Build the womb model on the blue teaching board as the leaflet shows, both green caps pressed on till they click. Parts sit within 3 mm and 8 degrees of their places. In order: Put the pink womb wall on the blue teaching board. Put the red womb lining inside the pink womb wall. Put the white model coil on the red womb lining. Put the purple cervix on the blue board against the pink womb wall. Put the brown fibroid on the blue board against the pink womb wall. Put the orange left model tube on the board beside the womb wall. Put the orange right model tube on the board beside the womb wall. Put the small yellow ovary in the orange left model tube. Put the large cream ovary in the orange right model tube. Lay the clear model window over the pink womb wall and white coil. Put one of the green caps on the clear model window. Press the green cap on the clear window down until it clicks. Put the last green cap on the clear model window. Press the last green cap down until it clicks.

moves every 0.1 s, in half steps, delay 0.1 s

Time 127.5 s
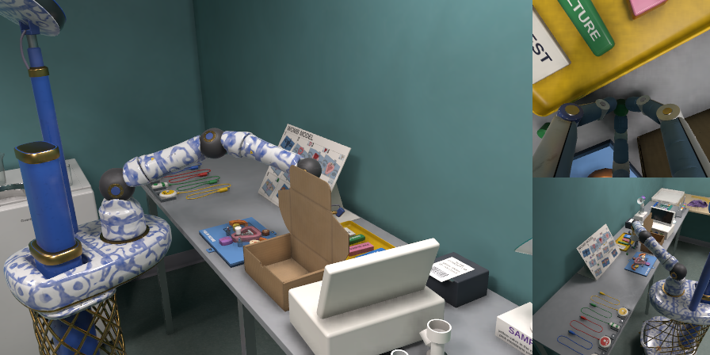C520 R523687609500600500446500416014t500485646i513507646m487507646e452610647

R493456525500498500500e489478523
R482446540500496500500
R469446552500492500500
R453456557500488500500
R441470555501486502500
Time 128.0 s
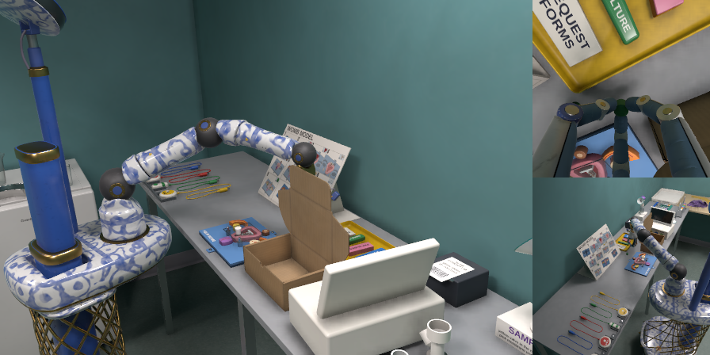C520 R520675618501600500449500414014t500485646i513507646m487507646e448601655

R437484549500486503500
R432492540500486503500
R425496533498486501500
R417498519500484500500e441452531
R408500503501484502500
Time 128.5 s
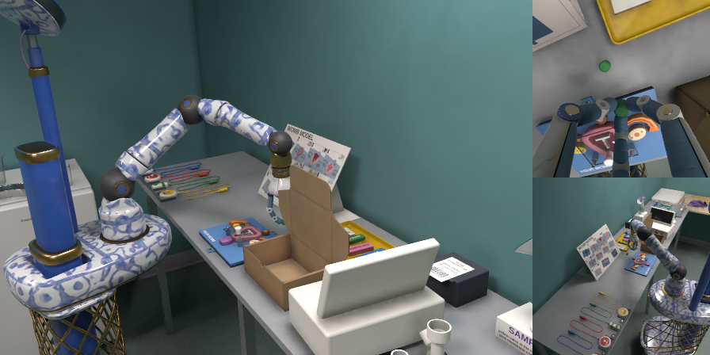C520 R502671630501600500461500408014t500485646i513507646m487507646e433585668

R408500483500490503500
R411500463
R419502453500498503500
R427502452
R443508460
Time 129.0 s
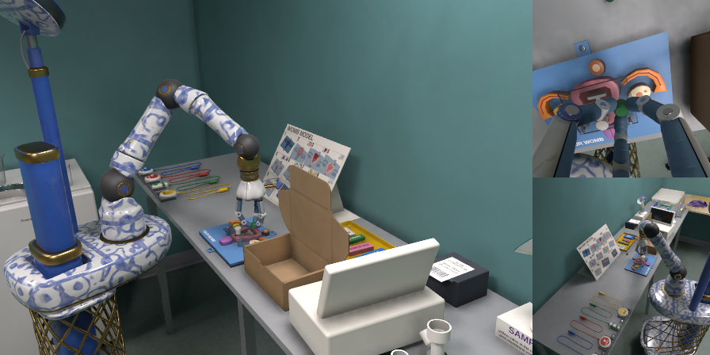C520 R477671625501600500469501405014t500485646i513507646m487507646e418572668

R459518478498502501500
R479516491
R493508498
hold
R500500500
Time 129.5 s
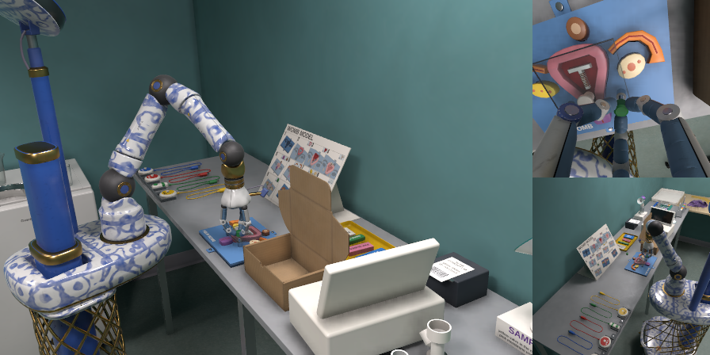C520 R468674620500600500469500405014t500485646i513507646m487507646e415569665

hold
R500500500
R502504499498500501500
R503508500
R501512502
R500512500
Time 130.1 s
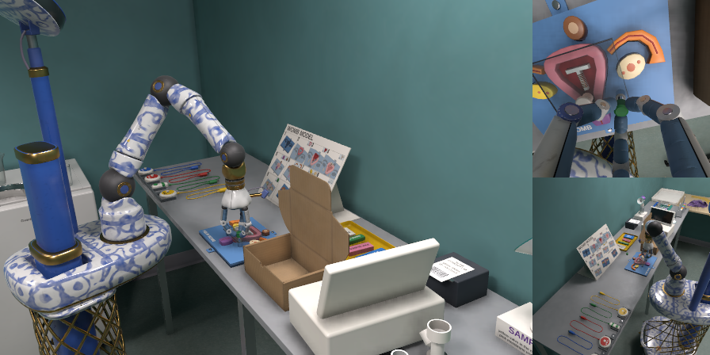C520 R468675620500600499468499405014t500485646i513507646m487507646e416570666

R500508500
R500506500
R500506500
hold
hold
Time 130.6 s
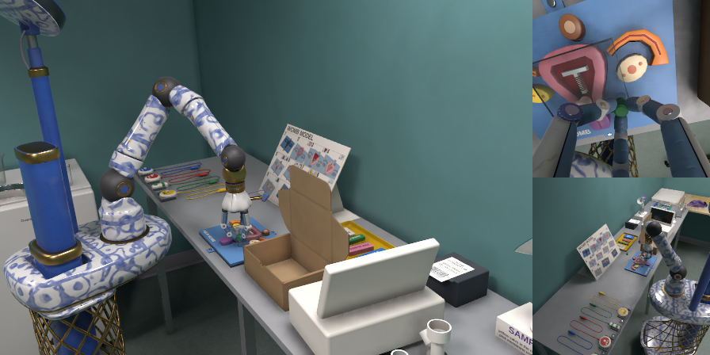C520 R468678620500600499469499405014t500485646i513507646m487507646e417571666

hold
Rt500504498i494496497m506497497
Rt500499500i499500500m501500500
Ri501500500m499500500
Rt500499500i501501500m499501500
Rt500498500i502501500m498501500
Rt500497500i502501500m498501500
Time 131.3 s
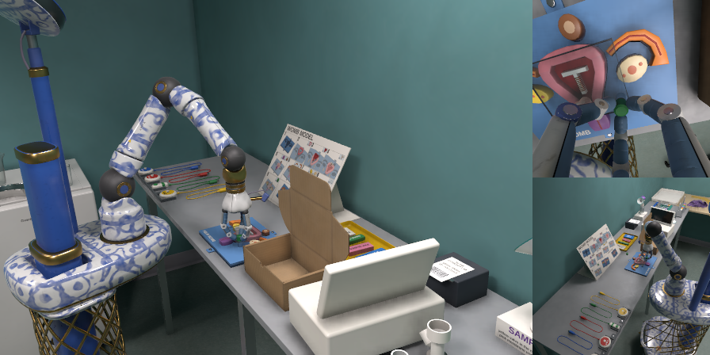C520 R468678620500600499469499405017t500483646i514508647m485508646e417571666

Rm498501500
Ri503502500m498501500
Rt500499500m499501500
Rm499501500
R500494500t500499500
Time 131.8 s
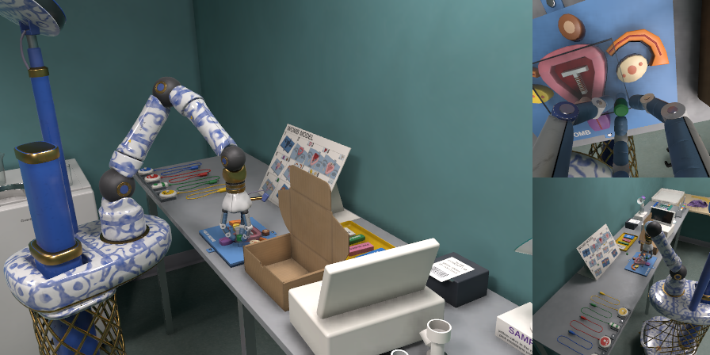C520 R468678620500600499469499405024t500480646i518510647m483509646e417571666

R498484501
R498480501
R498480501502500499500
R500484500
hold
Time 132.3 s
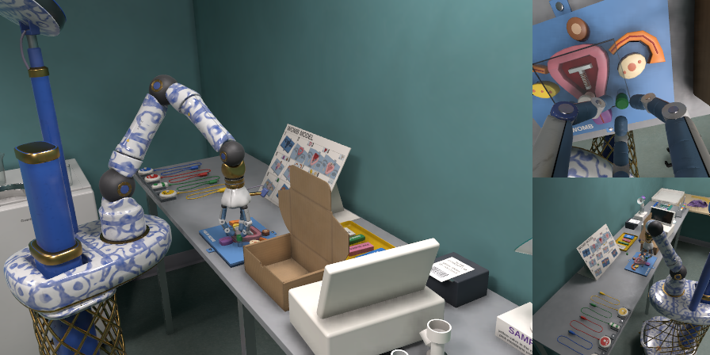C520 R468673620500600500468500405025t500480646i518511647m482510646e415569665

hold
R500500500
hold
Rt500504501i495497500m504498500
hold
Rt500504500i495497500m504498500
Rt500506500i495497500m504498500
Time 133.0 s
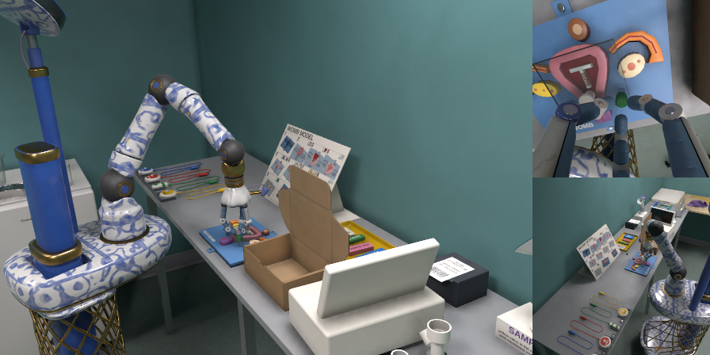C520 R468673620500600500468500405018t500483647i515508647m485508647e414569665

Ri495497500m504498500
Rt500505500i495497500m504498500
Rt500505500i495497500m504498500
Rt500505500i495497500m504497500
Rt500505500i495497500m504497500
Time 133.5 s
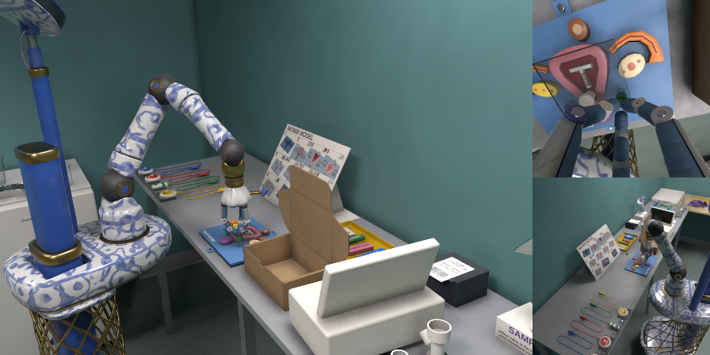C520 R468673620500600500468500405004t500490647i508505647m490506647e414569665

Rt500505500i496498499m505497500
R500504500t500503499m503498499
R500510500t500506497i493495496m506497497
R500516500m506497496
R500518500
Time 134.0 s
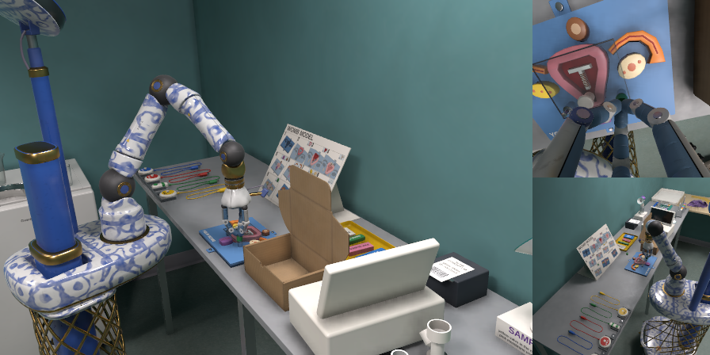C520 R468674620500600500468500405000t500493647i506504647m493504647e415569665

R498526501i493496497m506497497
R500530503
R500534503t500509496i490495495m509496496
R500536503
R500526503
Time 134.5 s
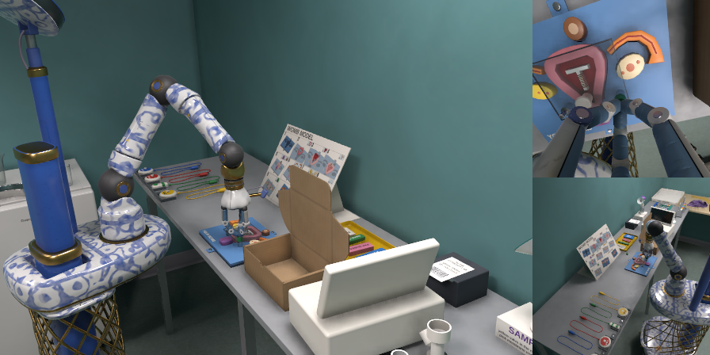C520 R468675620501600500468500405000t500492647i505503646m492503646e416569665

R504502499500500500500
hold
hold
hold
hold
R498496501
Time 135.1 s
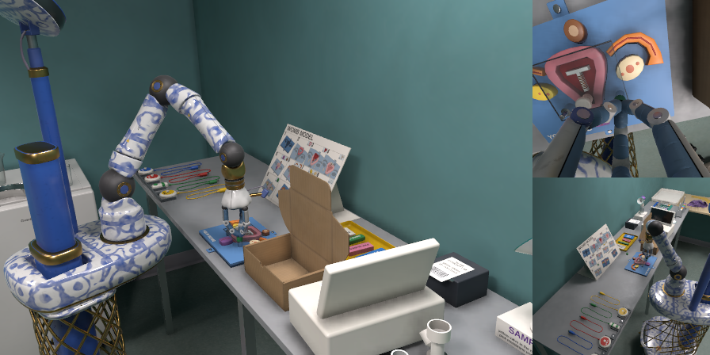C520 R468675619501600500468500405000t500493647i505504647m493503647e415569665

R497488502500500503500
R496482505500498503500m509495495
R498482504t500509495i489493493m510494494
R498488501t500510495i488492492m511494493
Rt500511494i487491491m513493492
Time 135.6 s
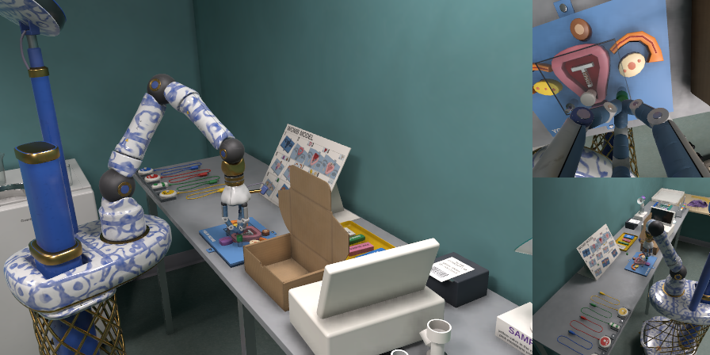C520 R468671620500600500469500405000t500494647i505504647m493504647e413568665

Ri486491491
Rt500512493i485490490m514492491
R504500502500498500500t500509495i488492493m511494494
R520500510500490500500t500502497i495497495m505498496
R540500520500474500500t500490499i507504498m494504499
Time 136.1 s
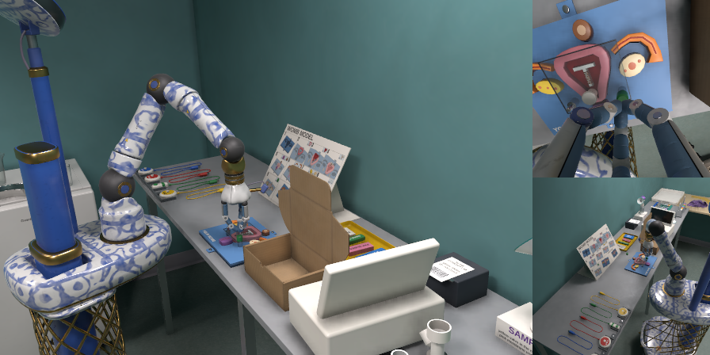C520 R468671621500600500471500404000t500494647i505504647m493504647e413568665

R561500532500446500500t500483500i515509500m486509500
R577500541500422500500t500484501i515509501
R589500547500410500500
R593500549500408500500t500496500
R593500543502406499500i502501500
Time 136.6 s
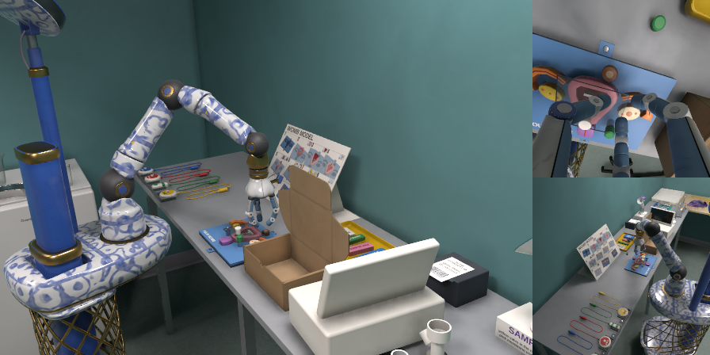C520 R488671631499600499533500406031t500476647i520512647m480512647e421573664

R592504537502406499500t500500499i500499500
R586516526500410497500t500501500
R577530518500418497500
R552538507500442497500
R527536500502468499500e525528497
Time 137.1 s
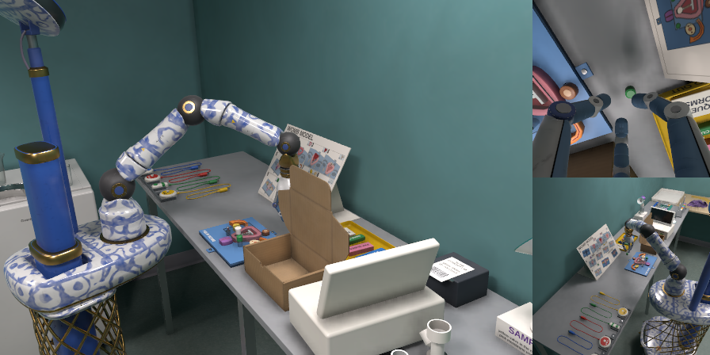C520 R511676638499600499592500460032t500476647i521512647m479512647e436585659

R510522500
R503508500500498497500
hold
hold
R502512499500500500500
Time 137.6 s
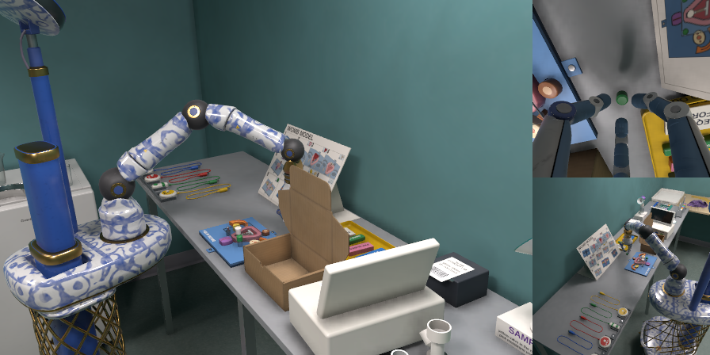C520 R513680638500600500595500469032t500476647i521512647m479512647e439589659

R502524499
R502528499
R499526498
R499520498
R500512500
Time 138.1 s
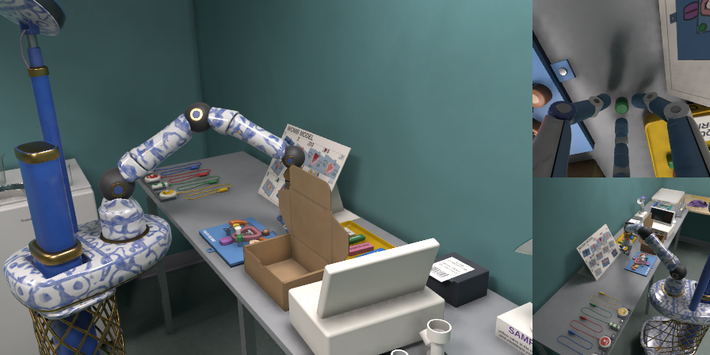C520 R513686638500600500595500469032t500476647i521512647m479512647e441591659

hold
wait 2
Rt500505500i495497500m505497500
hold
Rt500506500i495497500
Rt500505500i494497500m505497500
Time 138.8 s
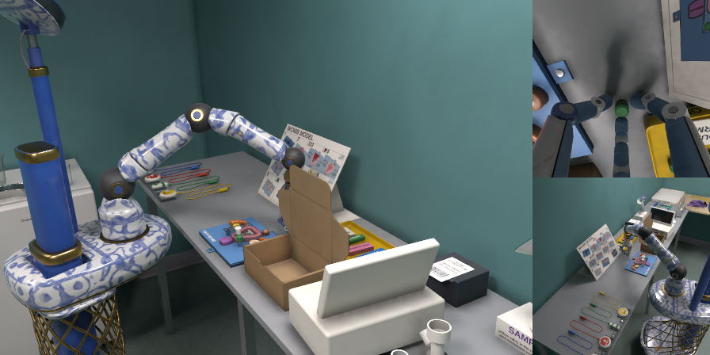C520 R514687638500600500595500469025t500480647i518510647m482511647e441592659

Rt500505500i495497500m505497500
Rt500505500i494497500m505497500
Rt500501500i497498499m502499499
Rt500504497i493496495m507496496
Rt500508495i488493492m511493493
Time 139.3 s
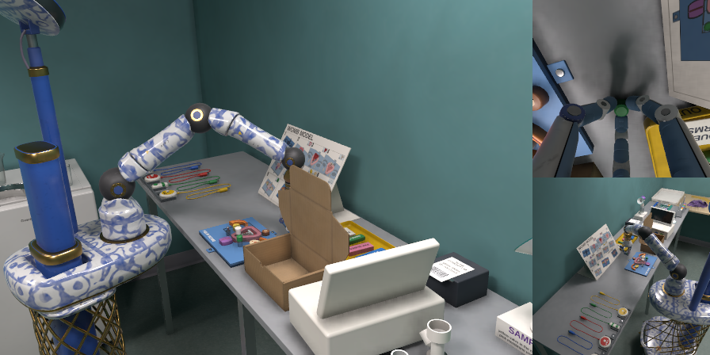C520 R514687638500600500595500469016t500485648i513508648m486509648e441592659

Rt500511494i486492491m514492492
R500488500i487493493
R500464500
R487442499t500509496
R466428500
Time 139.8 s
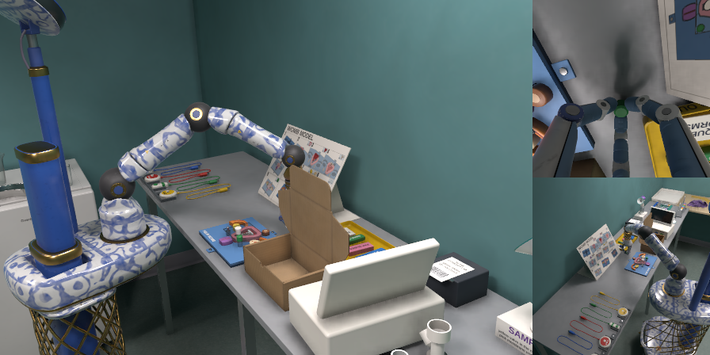C520 R514683638500600500595500469013t500486646i512507646m486507647e440590659

R438438503
R411464503
R395486505
R389496504
R389500504
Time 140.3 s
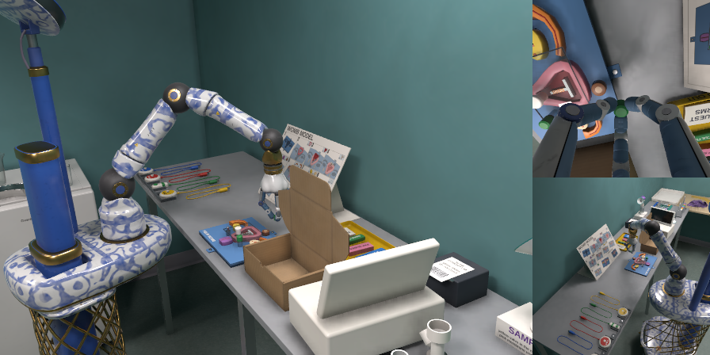C520 R495671639501600500595499469013t500486646i512507646m486507647e423573660

R389502504
R392502505
R396502504
R415508503
R442518503
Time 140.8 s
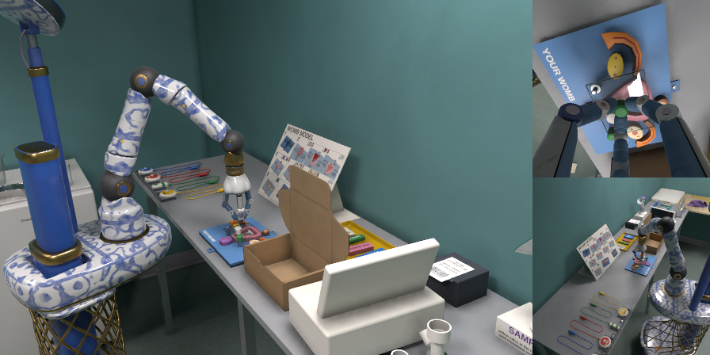C520 R465671641501600500595499469013t500486646i512507646m486507647e401559655

R470518502
R488510501i487494494m514494493
R497502500
hold
hold
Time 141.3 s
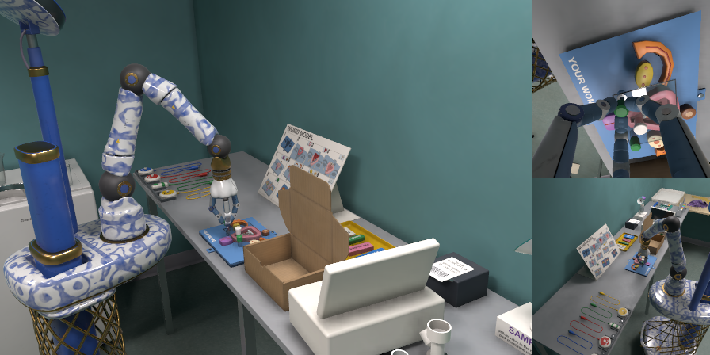C520 R457674641500600500595500469013t500486646i513507647m486508647e396558653

R502504499499500498500
R502508499498500497500
R502510499
R500512500
R500510500
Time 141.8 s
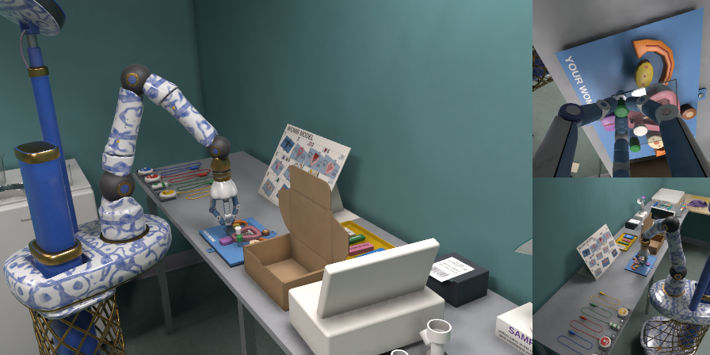C520 R457676641502600499595498469013t500486646i513507647m487508647e397558653

R501508502
R500506500
R500504500
hold
hold
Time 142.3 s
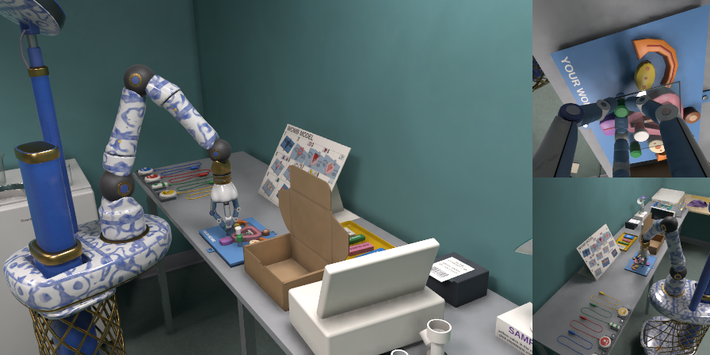C520 R457678641502600499595498469013t500486646i513507647m486508647e399559654

Rt500506497i489495494m511495494
Rt500502499i496498498m504498498
Rt500499500i501500500m499500500
Rt500499500i501501500m499501500
Rt500498500i502501500m499501500
Rt500498500i502501500m498501500
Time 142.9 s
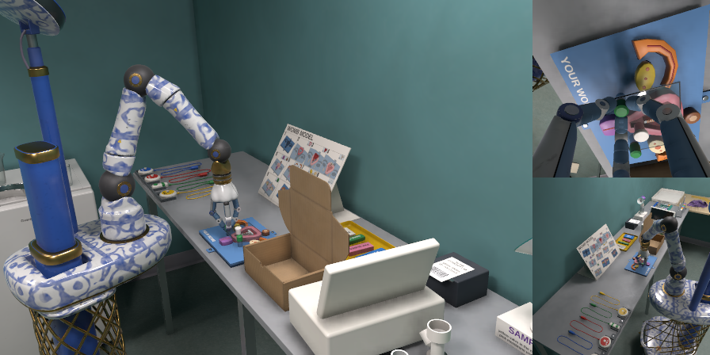C520 R457678641502600499595498469017t500484646i514508647m485509647e399559654

Rt500496500i505503500m496502500
Ri504502500m497501500
Rt500497500
Ri501501499
R500498500
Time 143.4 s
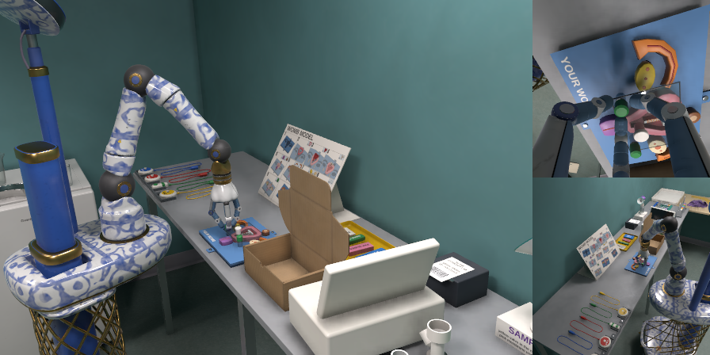C520 R457678641502600499595498469026t500480646i519510647m482510647e399559654

R500490500
R499480498501500502500
R499476498
R500480497501500502500
R499488498
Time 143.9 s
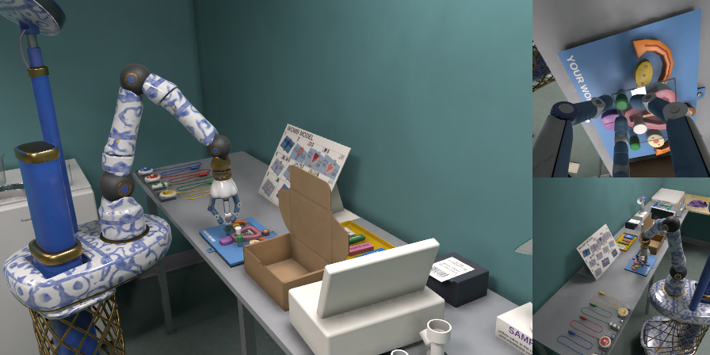C520 R457674641501600499595499469026t500479646i519511646m482510647e396558653

R500496500
hold
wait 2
Rt500502500i498499500m503498499
Rt500504500i496498500m505497499
Rt500504500
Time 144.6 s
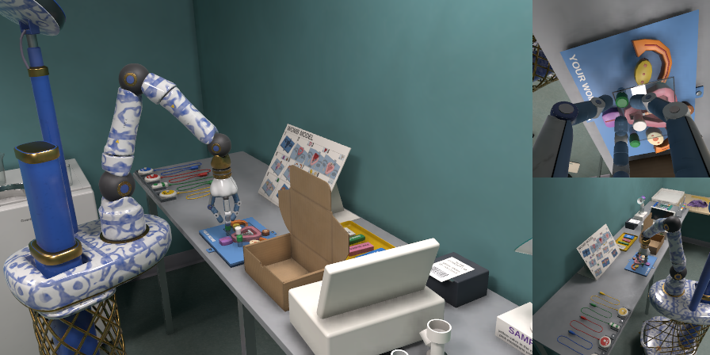C520 R457673641500600500595499469026t500479646i519511646m482510647e396557652

Rt500504500i496498500m504498500
Rt500504500i496498500m504498500
Rt500504500i496498500
Rt500504500i496498500m504498500
Rt500504500i496498500m504498500
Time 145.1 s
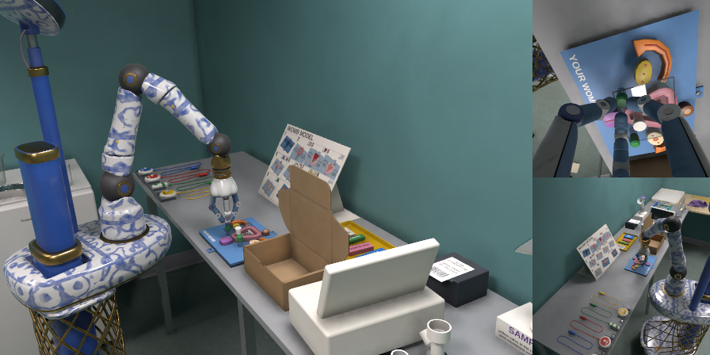C520 R457673641500600500595499469012t500486646i513508646m488507646e396557652

Rt500504500i496497500m504498500
Rt500504500i496497500m504498500
Rt500504500i496497500m504498500
Rt500504500i495498500m504498500
Rt500501500i498499499m502499499
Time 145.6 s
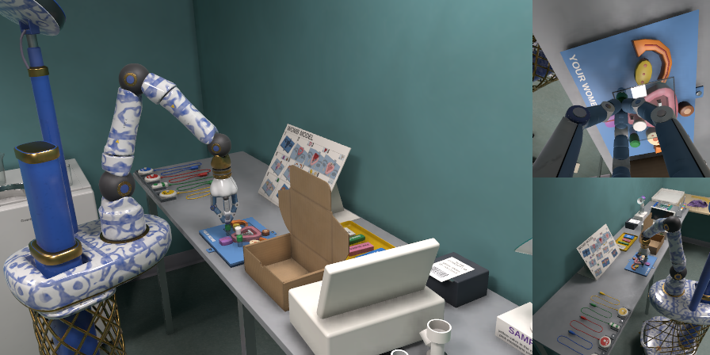C520 R457673641500600500595499469001t500492647i508504647m493504647e396557652

R500506500t500504498i494497497m506496497
R500514500t500505498
R500518500t500505498
R500522500
R500528500
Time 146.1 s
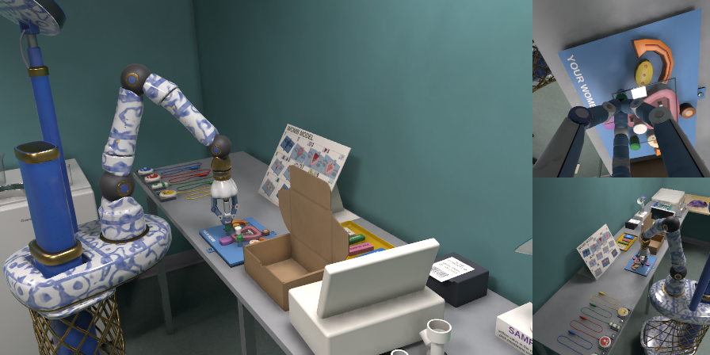C520 R457675641501600500595499469000t500492647i506503646m494503647e397558653

R498532501t500509496i490495495m510495495
R498534501i490496495
R498532501t500507497i492497497m508497497
R498518501
R498502501
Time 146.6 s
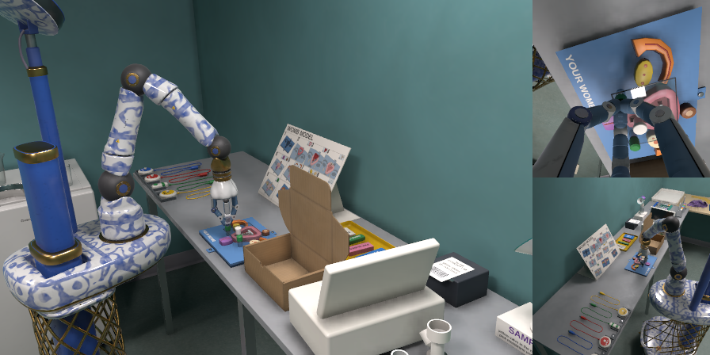C520 R457675641501600500595499469000t500492647i507502646m494502646e398558653

R498484501t500507496
R500470500t500508496i490495495m509495495
R500476500t500509496i489494494m511494494
R500492500t500509495i488493493m512493493
Rt500510495i487493492m513493492
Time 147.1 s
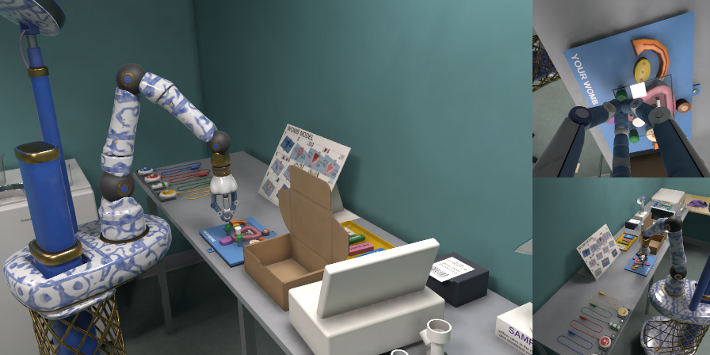C520 R457671641501600500595499469000t500493647i506503647m494503647e394557651

Rt500511494i486492491m514492491
R500496500
R500480500t500502497i494497495m505497495
R500460500t500486499i511506499m489507499
R498438501t500478500i522513500m478513500
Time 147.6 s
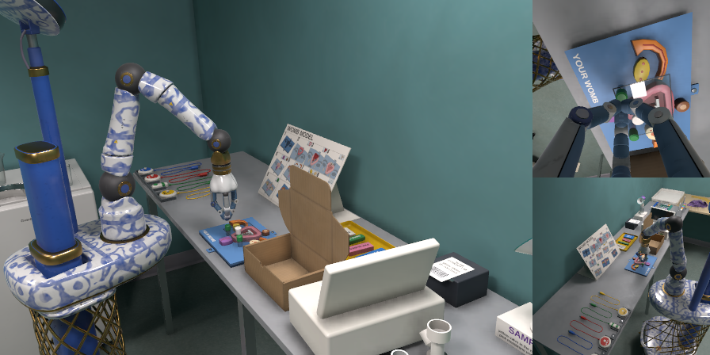C520 R457669641500600500595500469000t500493647i506503647m494503647e393556650

R496422501t500482500i522513501m478513501
R487414499t500485501i515509501
R476414498m493504500
R456436497t500495500
R442464498e438506429
